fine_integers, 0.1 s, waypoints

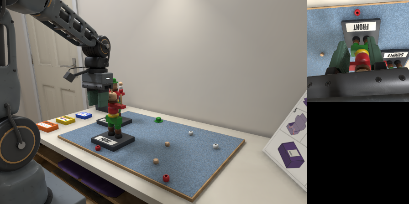R 379 87 186, -7 -1 -100, -12 99 0, 35. Base. Camera -64 -521 382, 75 61 -26, 63 -78 -2
37863,8673,18553,1919,-30612,92,3495,0,0,0

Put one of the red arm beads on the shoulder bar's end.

35561,8433,11543,1591,-30298,86,3495,1,0,-5
